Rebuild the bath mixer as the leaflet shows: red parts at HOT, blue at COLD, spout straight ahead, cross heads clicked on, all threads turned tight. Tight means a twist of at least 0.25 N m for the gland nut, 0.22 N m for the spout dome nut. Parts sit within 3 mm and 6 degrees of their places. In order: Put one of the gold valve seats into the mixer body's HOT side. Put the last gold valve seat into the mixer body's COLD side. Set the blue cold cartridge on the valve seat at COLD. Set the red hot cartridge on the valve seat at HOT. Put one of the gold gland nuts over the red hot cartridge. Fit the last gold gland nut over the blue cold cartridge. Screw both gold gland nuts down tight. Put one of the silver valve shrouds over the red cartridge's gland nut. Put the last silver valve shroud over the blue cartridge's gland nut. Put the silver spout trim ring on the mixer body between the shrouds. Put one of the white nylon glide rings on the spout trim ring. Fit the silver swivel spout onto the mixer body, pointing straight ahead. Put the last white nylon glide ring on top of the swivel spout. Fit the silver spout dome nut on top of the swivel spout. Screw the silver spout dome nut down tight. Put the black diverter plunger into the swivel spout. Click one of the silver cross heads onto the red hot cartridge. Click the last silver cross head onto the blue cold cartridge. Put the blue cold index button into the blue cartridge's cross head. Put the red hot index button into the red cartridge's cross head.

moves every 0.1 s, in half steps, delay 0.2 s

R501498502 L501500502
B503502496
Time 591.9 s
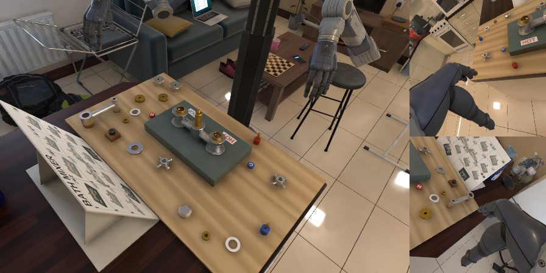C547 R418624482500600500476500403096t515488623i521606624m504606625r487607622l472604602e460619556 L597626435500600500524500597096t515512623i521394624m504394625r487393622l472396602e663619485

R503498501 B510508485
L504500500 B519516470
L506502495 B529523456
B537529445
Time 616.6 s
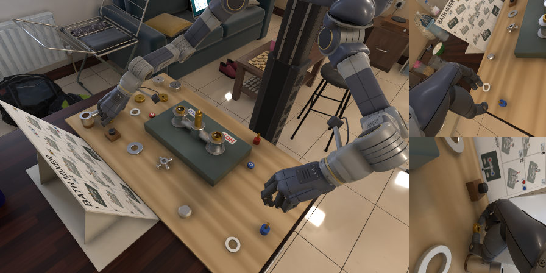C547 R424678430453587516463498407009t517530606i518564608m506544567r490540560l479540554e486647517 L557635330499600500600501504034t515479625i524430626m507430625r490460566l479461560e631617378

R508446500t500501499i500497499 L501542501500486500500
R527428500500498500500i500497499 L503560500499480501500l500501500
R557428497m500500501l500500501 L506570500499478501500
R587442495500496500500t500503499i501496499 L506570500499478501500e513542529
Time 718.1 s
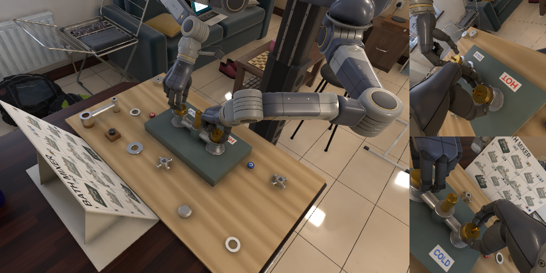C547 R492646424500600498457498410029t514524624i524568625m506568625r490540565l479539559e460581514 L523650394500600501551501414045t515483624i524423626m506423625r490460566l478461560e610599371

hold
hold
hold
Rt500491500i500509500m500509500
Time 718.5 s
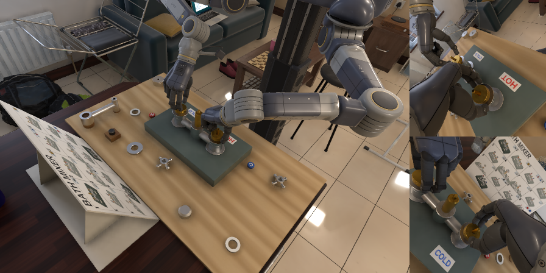C547 R492646424500600498457498410027t515526624i524568625m506568625r490540566l479539559e460581513 L523650394500600501551501414045t515483624i524423626m506423625r490460566l478461560e610599371

hold
hold
hold
hold
hold
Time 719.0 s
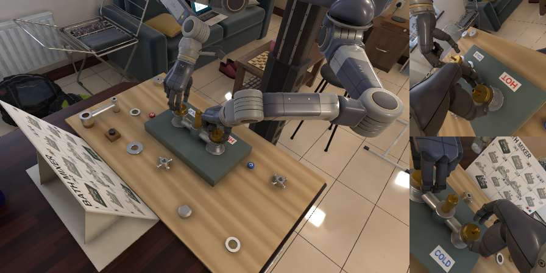C547 R492646424500600498457498410044t515518624i524576625m506576625r490540566l479539559e460581513 L523650394500600501551501414045t515483624i524423626m506423625r490460566l478461560e610599371

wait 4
Re502492496
R500500503
hold
hold
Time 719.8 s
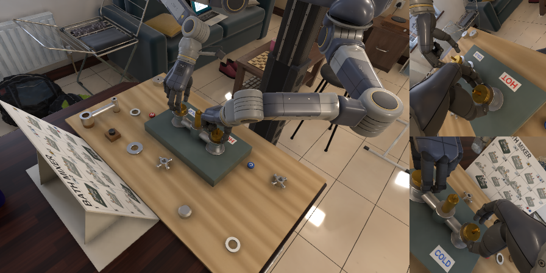C547 R492646424500600498457498410045t515517624i524577625m506577625r490540566l479539559e460580513 L523650394500600501551501414045t515483624i524423626m506423625r490460566l478461560e610599371

R501498501
hold
R500504500
R499512501500500503500
R500516503
R501514501
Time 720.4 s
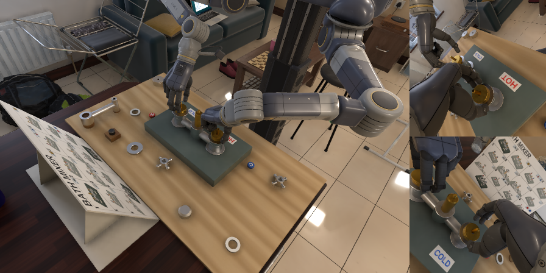C547 R492647424500600498457498410045t515517624i524577625m506577625r490540566l479539559e460580513 L523650394500600501551501414045t515483624i524423626m506423625r490460566l478461560e610599371

R501508501
hold
hold
hold
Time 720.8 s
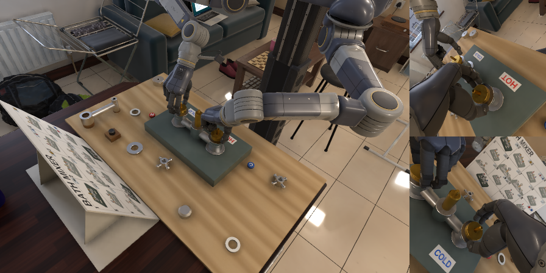C547 R492650424499600498457498410045t515517624i524577625m506577625r490540566l479539559e460582513 L523650394500600501551501414045t515483624i524423626m506423625r490460566l478461560e610599371

R501498501500496500500
R501498501500482500500
R501500501500466500500
R501500504501448499500e503478533
R501498504501438499500
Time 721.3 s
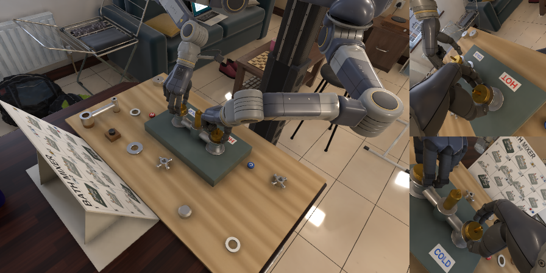C547 R492650424499600498462498407045t515517624i524577625m506577625r490540566l479539559e460582514 L523650394500600501551501414045t515483624i524423626m506423625r490460566l478461560e610599371

R500496500497444500500
R501498499497458500500
R501498501500476500500e500502503
R501498501
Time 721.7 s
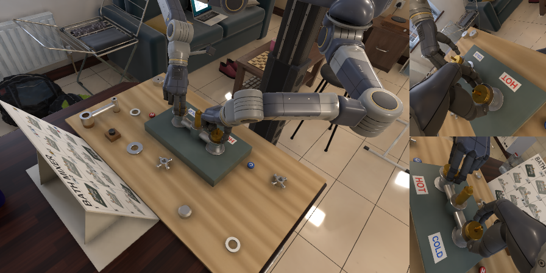C547 R492650424500600499502499400045t515517624i524577625m506577625r490540566l479539559e460578521 L523650394500600501551501414045t515483624i524423626m506423625r490460566l478461560e610599371

hold
hold
R504500502t500505500i500496500m500497500
R505502503499500499500i500495500m500496500
Rt500505500i500495500
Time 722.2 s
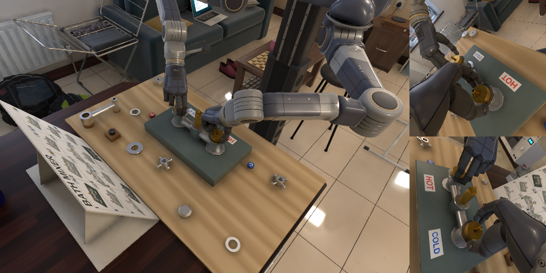C547 R492650424500600499513499401045t515517624i524577625m506577625r490540566l479539559e460578521 L523650394500600501551501414045t515483624i524423626m506423625r490460566l478461560e610599371

R501500501500502500500t500504500i500495500m500496500
R501500501500510500500t501500500i500499500m500501500
R501500501500518500500t501514497i499493498m500494498r500500499l500500499
R503500503500526500500t503528492i498487496m500488496r500500497l500500497
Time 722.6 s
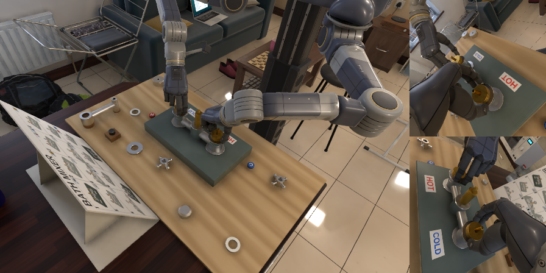C547 R492650424501600498512498401037t515521624i524572626m506573625r490540566l479539559e460579521 L523650394500600501551501414045t515483624i524423626m506423625r490460566l478461560e610599371

R503500503501532501500t504537486i498481494m499483494l501500497
R501500501501536501500i498482495r500500497e498500480
R500500500500538500500t508536487i497481495m499481494r500500497l501501498
R499500501500538500500t511535487l501500498
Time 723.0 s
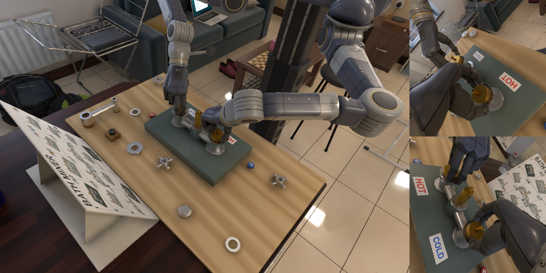C547 R492650424500600498494499400033t512524624i524571625m506573624r490540564l479539557e460578520 L523650394500600501551501414045t515483624i524423626m506423625r490460566l478461560e610599371

R499498501500536500500r500500497l500500498e498508477
R494500503499532501500i497484495m500480493r500500497l500500498
R493500504500526503500
R493500504501516501500t512536486r500501497l500501498
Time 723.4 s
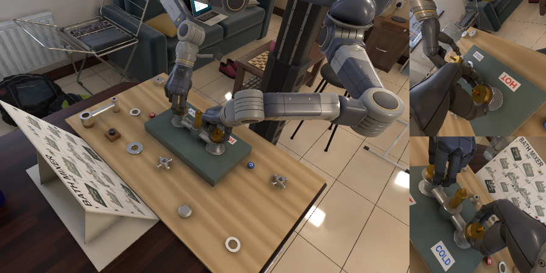C547 R493650424500600498468498405032t511524624i525568625m506574625r490540561l479540555e460580515 L523650394500600501551501414045t515483624i524423626m506423625r490460566l478461560e610599371

R493500504
R496500504500504500500
Rt513536486i495483495r499501499l500501499
hold
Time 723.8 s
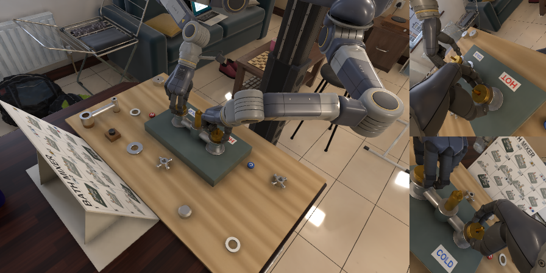C547 R493650424499600498458498409032t511524624i526568625m507573625r490541557l479540552e460581512 L523650394500600501551501414045t515483624i524423626m506423625r490460566l478461560e610599371

Rt510528491i497487496m499485495
Rt503510498i500495499m500495499r501500500
Rt493498500i502501500m500501500l500499501
Rt493497500i501503500m500502500
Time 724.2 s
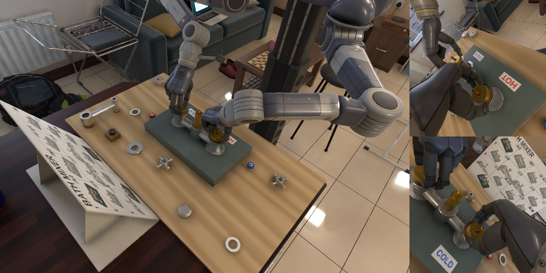C547 R493650423499600498458498409031t519525624i524569625m507573625r490542556l478541551e460581512 L523650394500600501551501414045t515483624i524423626m506423625r490460566l478461560e610599371

Rt494497500i500504500m500503500
Rt497497500i500504500m500504500
R500500503t500494500i499506500m500505500r499500503l501499503
Rt502496500i498504500m500501500r499499504l501499504
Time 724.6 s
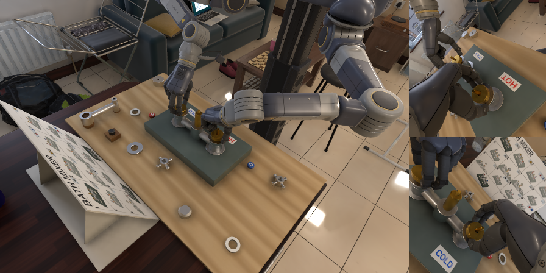C547 R492650424499600498457498410038t513520624i526572625m507575625r491542557l478540552e460581512 L523650394500600501551501414045t515483624i524423626m506423625r490460566l478461560e610599371

Rt503498500m500499500r499499507l500499503
Rl500500502
Rr500500504l500500502
Rt501501500
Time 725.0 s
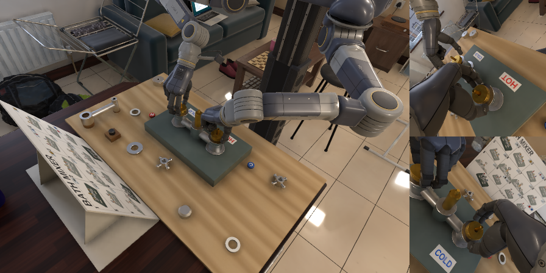C547 R492650424499600498457498410046t513516624i524577625m507578625r490541561l479539556e460581513 L523650394500600501551501414045t515483624i524423626m506423625r490460566l478461560e610599371

Rr500500502l500500502
hold
Rl501500502
R501496501 L501496501
R501488501 L501480501
R501478501 L501462501
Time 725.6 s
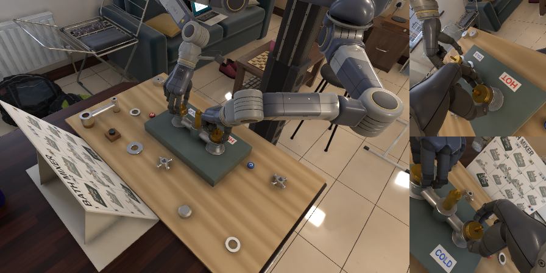C547 R492650424499600498457498410045t515517624i524577625m507577625r490540566l478539559e460581512 L523650394500600501551501414045t515483624i524423626m506423625r490460566l478461560e610599371

R503466503e504474502 L503454503
R503458503 L503454503
R501460501 L503472503
R501470501 L501490501
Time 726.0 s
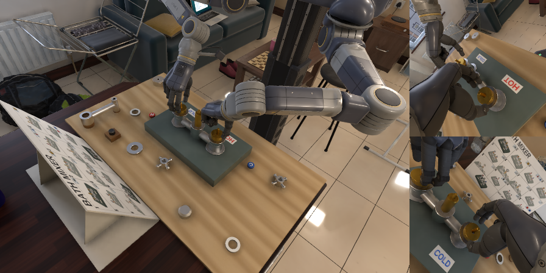C547 R492646424499600498457498410045t515517624i524577625m507577625r490540566l479539560e460578513 L523643394500600501551501414045t515483624i524423626m506423625r490460566l478461560e610596370

R501484501
hold
hold
hold
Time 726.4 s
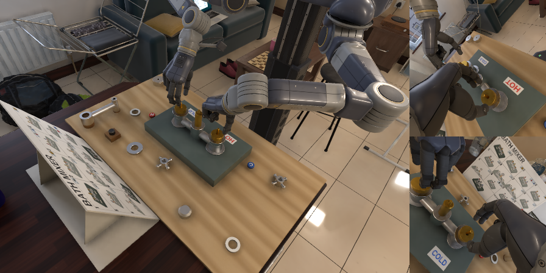C547 R492639424499600498457498410045t515517624i524577625m507577625r490540566l479539560e461574514 L523640394500600501551501414045t515483624i524423626m506423625r490460566l478461560e610594370

Lt500501500i500499500m500501500
L501498501t500507501i498492501m499509497
Lt500517501i495481501m499525480
Lt500524499i493479499m500531460
Lt500522498i494481497m501520460
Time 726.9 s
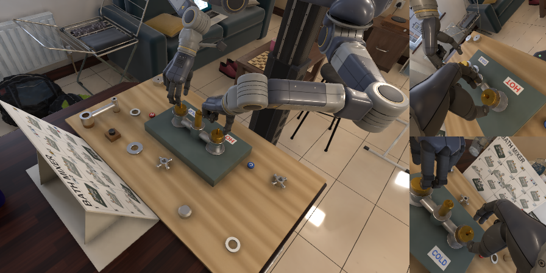C547 R492639424499600498457498410045t515517624i524577625m507577625r490540566l479539560e461574514 L523640394500600501551501414049t515487625i523418627m505429623r490460566l478461560e610594370

Li496489497m501508474
Lm501501488
Lm500501494
Lm500500496
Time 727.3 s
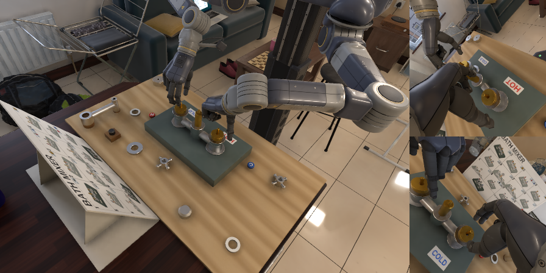C547 R492639424499600498457498410045t515517624i524577625m507577625r490540566l479539560e461574514 L523640394500600501551501414071t515511623i516395624m506456579r490460566l478461560e610594370

R501488501500498500500t500493500i500506500m500506500 L501488501500498500500t500487502i499508502
R501468501500496500500 L503466497500492500500t500484500i499512502
R499458514500484500500e498508534 L507472475499476501500t500485497i500511501e523482498
R495464537500464500500t500498500e498524572 L513504437499458501500t500490492i500512495e543494499
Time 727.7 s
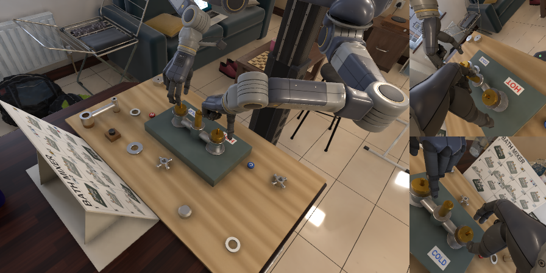C547 R492638424499600498458498409051t515514624i524580625m507580625r490540566l479539560e461573514 L523638394500600501552501415063t515505624i515399625m506456574r490460566l478461560e610594370

R491490562500448500500 L516534407500448500500t501488484i500511490e549512504
R486524583500440500500 L518550395501446501500i501513483e542520505
R482550594500440500500 L520556391500446500500i501510487
R479560599500442500500 L519558389500446500500t500496496i501503492
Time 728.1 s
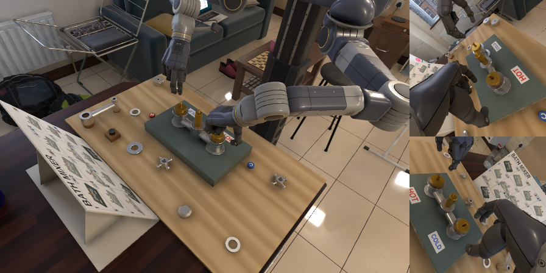C547 R491633434500600498486498401058t515510624i524583625m507583625r490540566l479539560e461576529 L525640379499600501577501436036t516487613i515416618m506456574r490460566l478461560e618593370

R480560601500442500500 L519556389499446501500t499500500i500499500
R483562601500442500500 L521558389497446500500t500494498i500504498m500500498r500500499l501500499e508520503
R486562601500442500500 L519556389497446500500t500499500i500500499m500501500r499500500l501500500e499514501
R483562601501442501500 L519556389497446500500t501496499i501504498m500500499r500500499l500500499e490518501
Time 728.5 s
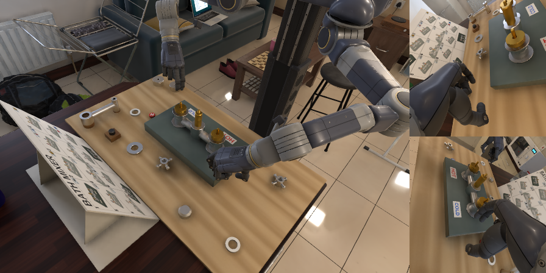C547 R486646455501600498529498404058t515510624i524583625m507583625r490540566l479539560e470592555 L529653354499600501596501472029t516483607i516422608m506456574r490460566l478461560e625599372

R482560597501444501500 L518556395499450501500t501502500i500499500m500500501r500500501l500500501e484520501
R484556590503448500500e524516521 L518552400499452501500i500500501
R487546576503456500500e512504511 L513542419497460500500t500502500
R490532555503468500500e504500504 L509528441497472500500
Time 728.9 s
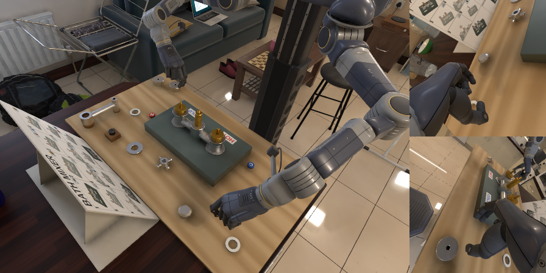C547 R483659476501600497565497424058t515510624i524583625m507583625r490540566l479539560e482604568 L533666330499600501599501511025t517481606i516425607m506456574r490460566l479461560e624602372

R495520534503482500500e499500499 L505516466497484500500l500500499
R499508514503492500500 L502504487499492501500
R501500504
hold
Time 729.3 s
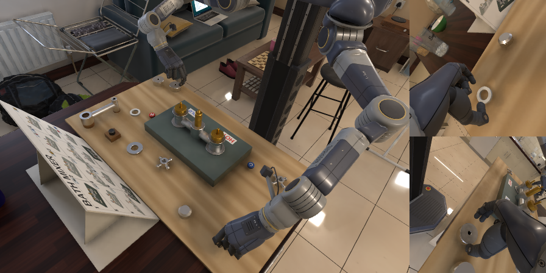C547 R481665486502600498579497439058t515510624i524583625m507583625r490540566l479539560e485605571 L535672318499600500595501530027t516482606i516424608m506456574r490460566l479461560e620605372

hold
hold
hold
L500498503
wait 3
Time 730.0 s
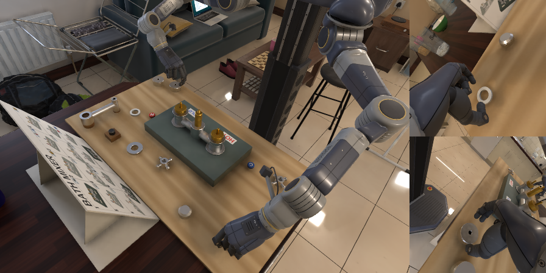C547 R481665486502600499579498439058t515510624i524583625m507583625r490540566l479539560e485605570 L534672318499600499595501530027t516482606i516424608m506456574r490460566l479461559e620605372

R501518501
R500534503501500501500
R500534503 L501498501
R500526500
R503514500
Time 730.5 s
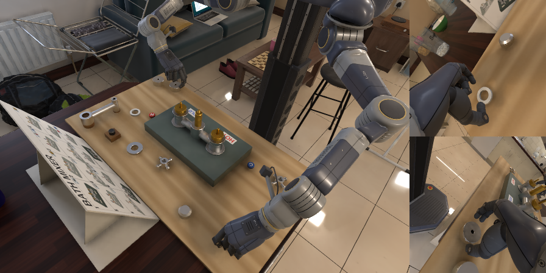C547 R481669486502600499579498439058t515510624i524583625m507583625r490540566l479539560e485607570 L534672318499600499595501530027t516482606i516424608m506456574r490460566l479461559e620605372

hold
hold
hold
Rt500506500i500495500m500495500
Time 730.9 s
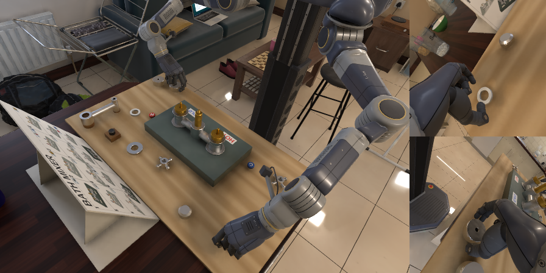C547 R481673486501600499579499439058t515510624i524583625m507583625r490540566l479539560e485609569 L534671318499600499595501530027t516482606i516424608m506456574r490460566l479461559e620605372

hold
Ri500495500m500495500
Rt500504500i500495500m500495500
Rt500504500i500495500m500495500
Rt500499500i499500500m500499500
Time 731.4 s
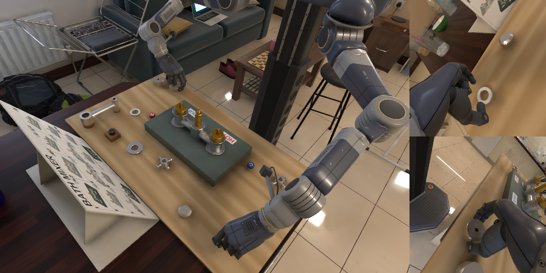C547 R481673486501600499579499439048t515515624i524578625m507579625r490540566l479539560e485609569 L534671318499600499595501530027t516482606i516424608m506456574r490460566l479461559e620605372

Rt500505499i499499500m500498499r500500499l500500499
Rt501512498i499496499m499496498r500500497l500500497
Rt501516498i500494499m499494498
Rt501514498i500493499r500500497l501500497
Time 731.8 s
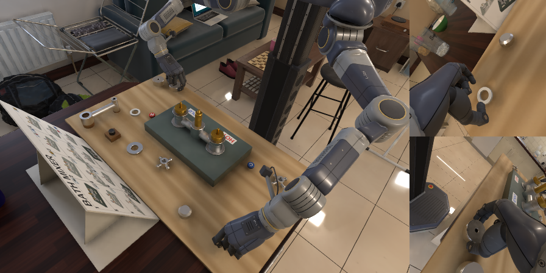C547 R481673486501600499579499439045t515516624i524577625m507576625r490540566l479539559e485609569 L534671318499600499595501530027t516482606i516424608m506456574r490460566l479461559e620605372

R501488501t501514498i499492499m500492499r500500497l501501498
R501466501l501501498e497480505
R503438500t500514498r500500497l500500498e493466504
R504412496l500500498e490458504
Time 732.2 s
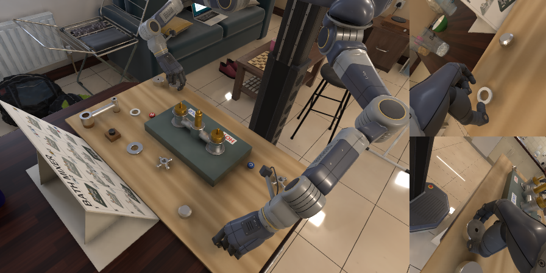C547 R481671486501600499579499439043t515517624i524576625m506576625r490540562l479540555e485608570 L534671318499600499595501530027t516482606i516424608m506456574r490460566l479461559e620605372

R516408470r500501497l500500498e474458486
R533422432e451466458
R546442408r500501498l500501498e436472429
R552456397e434478414
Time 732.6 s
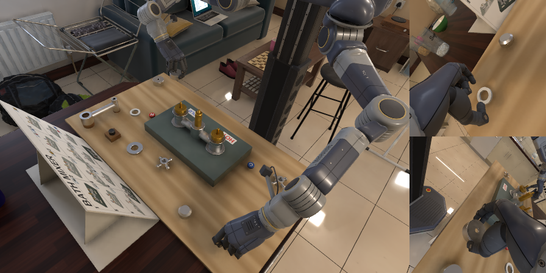C547 R483653481501600499579499439043t515517624i524575625m506576626r490541559l479540553e482600569 L535671318499600499595501530027t516482606i516424608m506456574r490460566l479461559e620605372

R552460394r500501498e437480400 L501498501
R554462392e444478389
R552462394e454476386
R554462395e464472379
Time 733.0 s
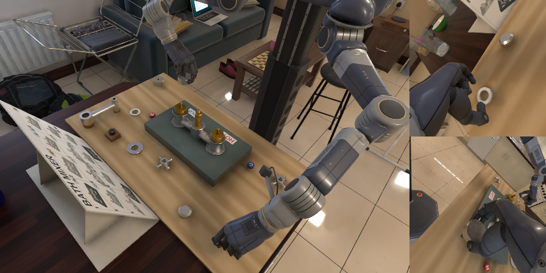C547 R494643458501600500580499439043t515517624i524575625m506576626r490542557l478541551e468594551 L534672318499600499595501530027t516482606i516424608m506456574r490460566l479461559e620605372

R552464394e477474376
R554464392e490474372
R552462394e501472378
R552464394e512474382
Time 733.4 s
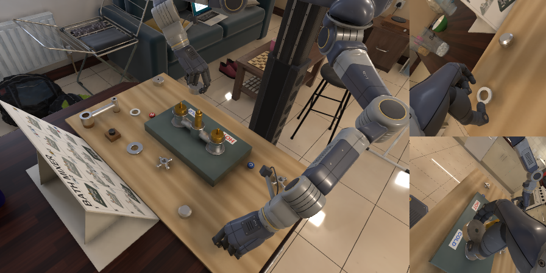C547 R505635434501600500580499439043t515517624i524575625m506576626r490542556l478541551e460588525 L534671318499600499595501530027t516482606i516424608m506456574r490460566l479461559e620605372

R552464394e523476382
R551464395e534478386
R546484405e536494403
R537516424e532512425
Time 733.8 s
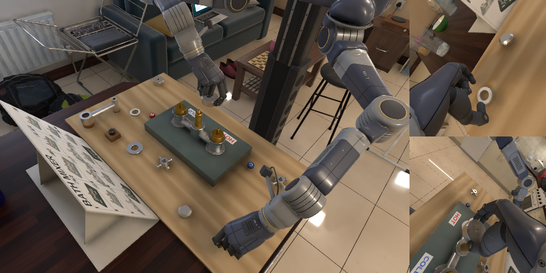C547 R517628410501600500580499439043t515517624i524575625m506576626r490542556l478541551e462581498 L535671318499600499595501530027t516482606i516424608m506456574r490460566l479461559e620605372

R522540453e521522454
R507546483e510524478
R497534500
R497516505
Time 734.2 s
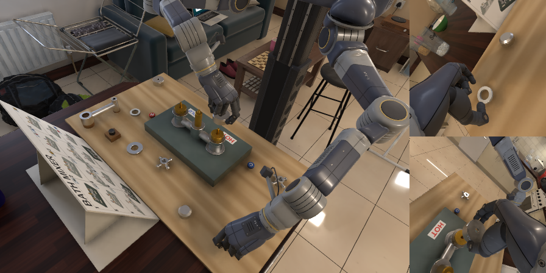C547 R524632395501600500579499439043t515517624i524575625m506576626r490542556l478541551e469582480 L535672318499600500595501530027t516482606i516424608m506456574r490460566l479461559e620605372

hold
hold
hold
hold
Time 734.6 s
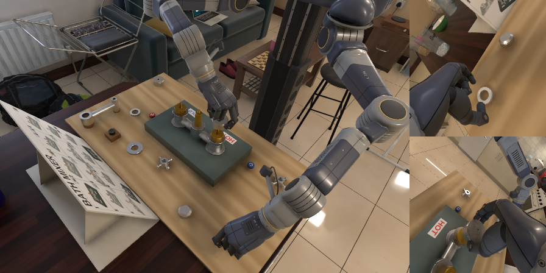C547 R523635395501600499579499439043t515517624i524575625m506576626r490542556l478541551e469584480 L535671318499600499595501530027t516482606i516424608m506456574r490460566l479461559e620605372

R498498504
R497498505
Rt499515497i500493499r499501499l500501500
hold
hold
